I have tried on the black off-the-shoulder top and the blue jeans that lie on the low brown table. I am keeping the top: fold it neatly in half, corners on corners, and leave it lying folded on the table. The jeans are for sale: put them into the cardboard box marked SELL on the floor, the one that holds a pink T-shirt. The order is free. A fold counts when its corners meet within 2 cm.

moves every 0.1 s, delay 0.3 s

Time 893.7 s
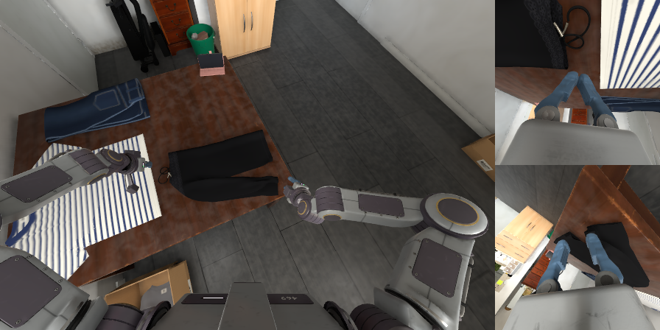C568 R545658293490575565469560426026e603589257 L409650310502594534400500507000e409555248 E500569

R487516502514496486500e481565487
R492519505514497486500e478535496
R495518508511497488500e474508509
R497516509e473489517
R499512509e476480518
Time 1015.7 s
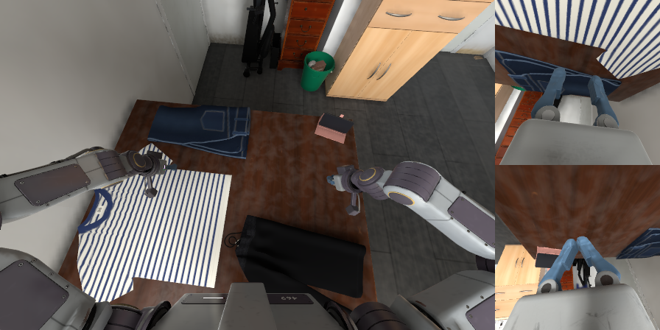C568 R579640293492594533403501474000e621578228 L432643306506594534402500518036e424543247 E500569

B570507539
B568506538
B566505536
B562505534
B558505531
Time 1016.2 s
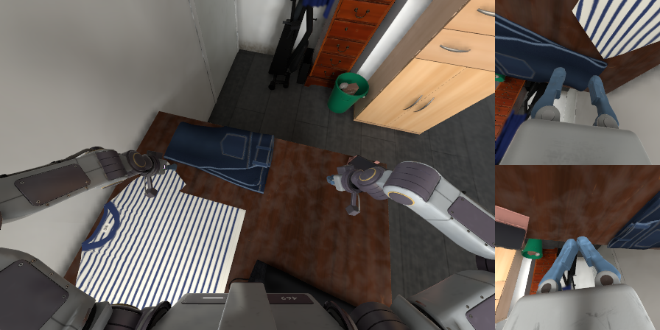C568 R579640293492594533403501474000e621578229 L432643306506594534402500518036e424543247 E500569

B553505529
B548504527
B542503524
B536502520
B530502516
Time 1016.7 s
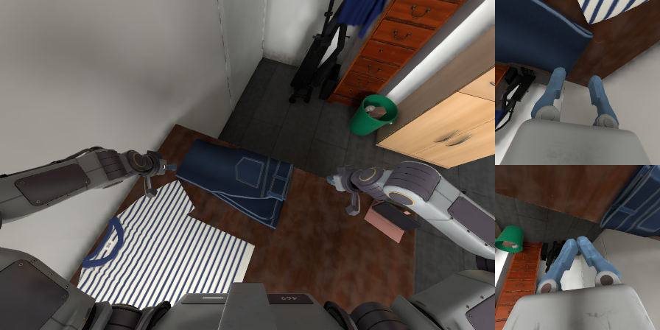C568 R579640293492594533403501474000e620578230 L432643306506594534402500518036e424543247 E500569

B523502512
B517501509
B510500505
hold
hold
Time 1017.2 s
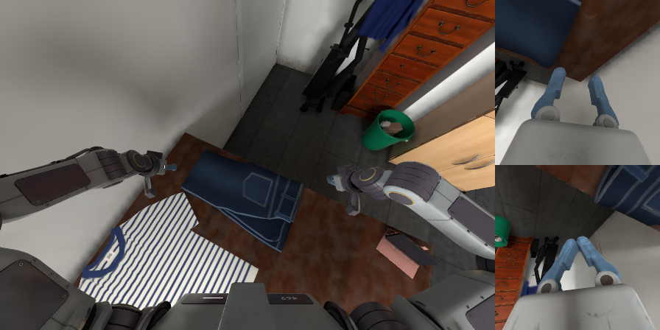C568 R579640293492594533403501474000e620578233 L432643306506594534402500518036e424543248 E500569

hold
hold
hold
hold
hold
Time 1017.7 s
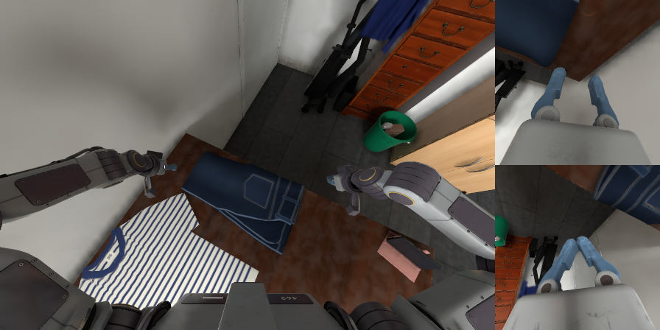C568 R579640292492594533403501474000e620578234 L432643306506594534402500518036e424543250 E500569

L517508500499506498512
L534517501498512495524
L548531505497518493500
L550540508497519492532
L539541510498518492500
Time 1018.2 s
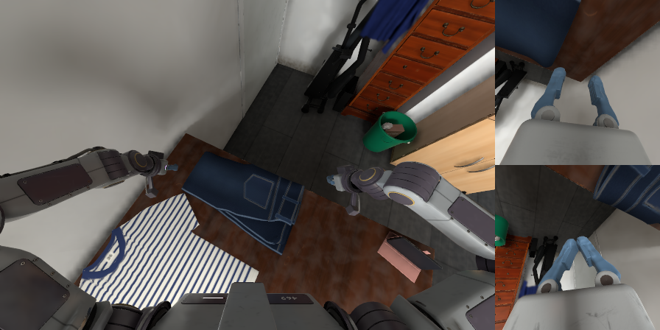C568 R579640292492594533403501474000e620578234 L434644306508594533402501521037e424543250 E500569

L525534510499516492500
L513522507
L505512503500506497500
hold
hold
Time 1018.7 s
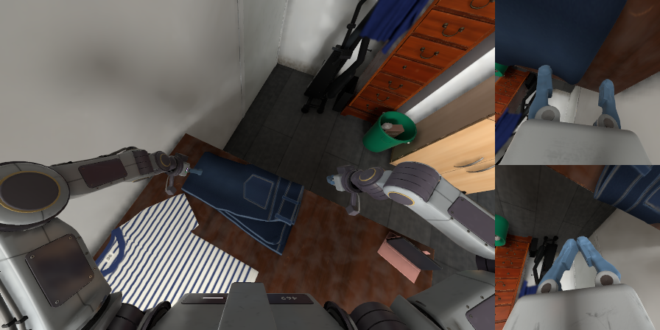C568 R579640293492594533403501474000e620578234 L450658309524594526411511543072e427555260 E500569

hold
hold
L501513500
L502525500
L503532500
L502531500
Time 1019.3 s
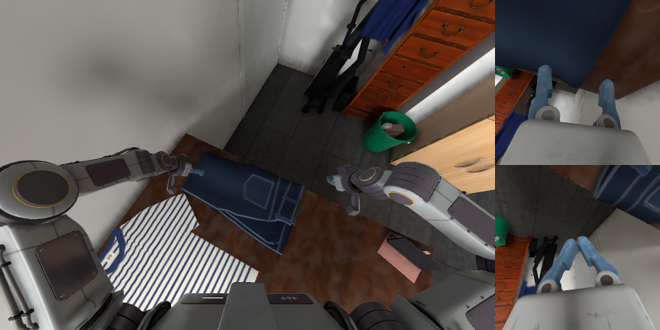C568 R579640293492594533403501474000e620578234 L450660310527593525412513546072e427558262 E500569

L502525499
L501518499
hold
L500505500
L500502500
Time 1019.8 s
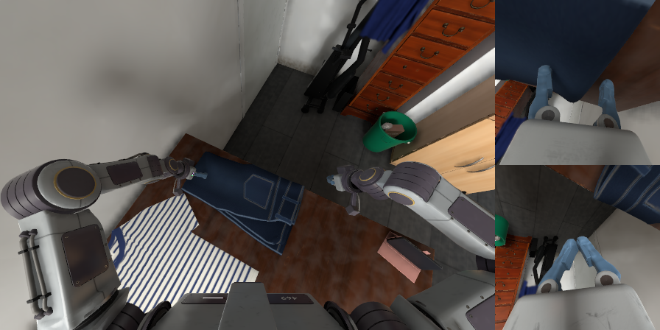C568 R579640292492594533403501474000e620578234 L451670310527593525412513546072e428566266 E500569

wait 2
L500501500
L500503499
L501504499499500499491
L502504498
L504503498499501498483
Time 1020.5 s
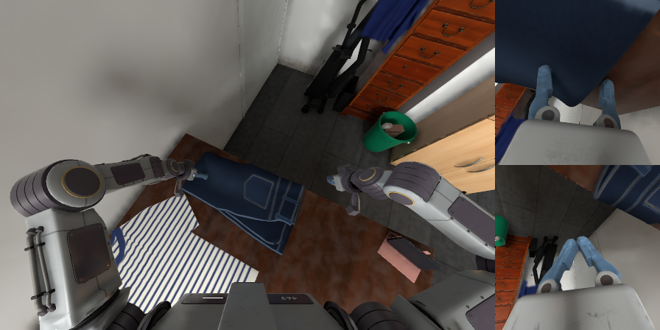C568 R579640293492594533403501474000e620578234 L451673309527593525412513546072e428568267 E500569

L505502497499501498500
L505501497499501498481
L505502497499501497500
L506503496498502497490
L507504495498502496490
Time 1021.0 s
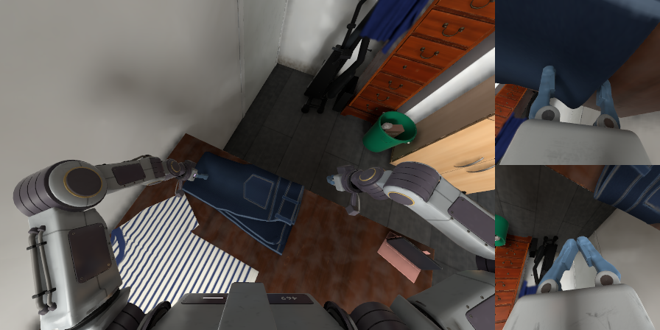C568 R579640292492594533403501474000e620578234 L453674309529593524413515547059e428569267 E500569

L508504495497502496490
L508504495497502495490
L508504495497503494490
L509503494496504492490
L509503494495504490490
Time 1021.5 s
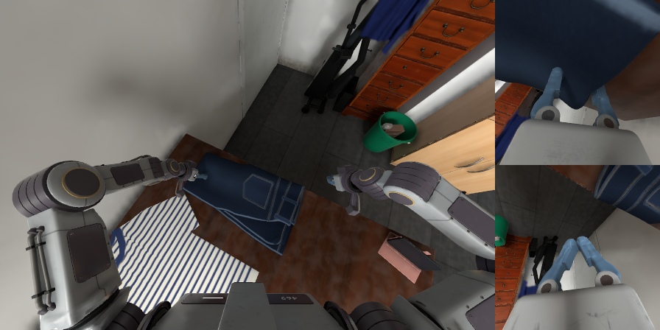C568 R579640293492594533403501474000e620578234 L454673308534592521415520548039e427570266 E500569

L509503494494505487490
L508503494493506486490
L506502495495505489490
L504503496496503493490
L504504496498501497490
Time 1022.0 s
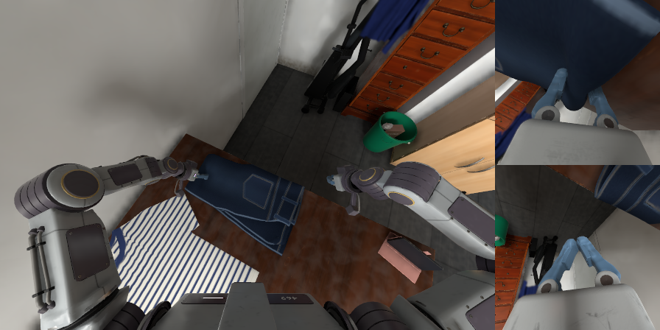C568 R579640293492594533403500474000e620578234 L457673307545588515420533550026e424573266 E500569

L503505496499501499490
L503506496500500500490
L503506496500500500491
hold
hold
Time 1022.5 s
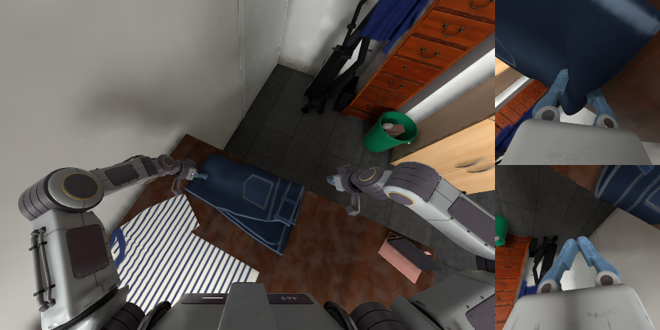C568 R579640293492594533403500474000e620578234 L458672307554584509426543552019e421576265 E500569

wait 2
L505495496
L507481495
L509462495
L509445496500500501493
L507432498501498503493
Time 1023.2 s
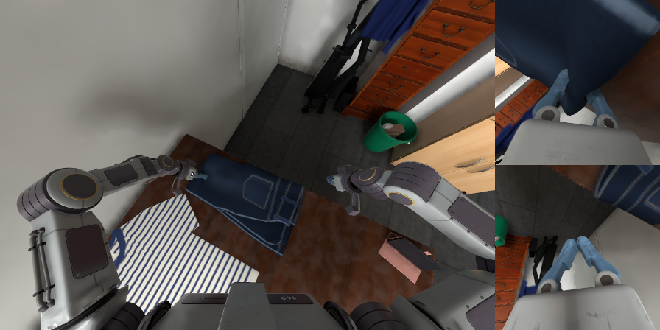C568 R579640293492594533403500474000e620578234 L458671306555583509426543552017e421576265 E500569

L506428499501496505493
L505426500502495506494
L503426501502494506500
L500425502503493507500
L498426503503493507500
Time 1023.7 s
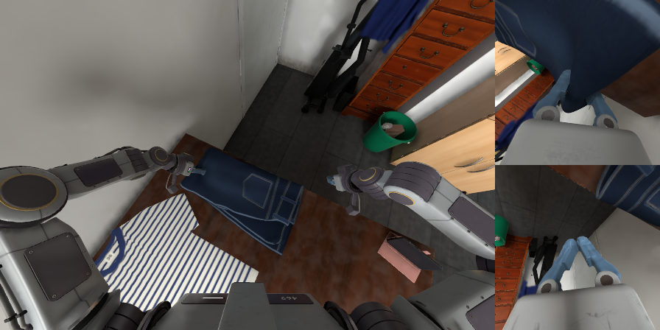C568 R579640293492594533403500474000e620578234 L461651305552585511424540551012e421558259 E500569

L497425504503493507500
L496424505503493507500
L496424506504493507500
L496424506504493506500
L497424505504493506500
